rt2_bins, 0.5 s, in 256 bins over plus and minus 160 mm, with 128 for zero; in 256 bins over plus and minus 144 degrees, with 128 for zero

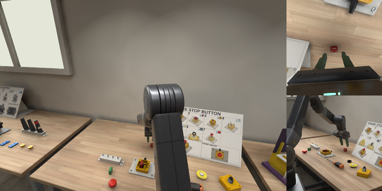R 596 295 64, 28 15 -95, -46 89 0, 49. Base. Camera -84 42 639, 85 40 -34, 43 -90 0

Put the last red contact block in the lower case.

0 129 128 126 128 128 128 142 128 128 128
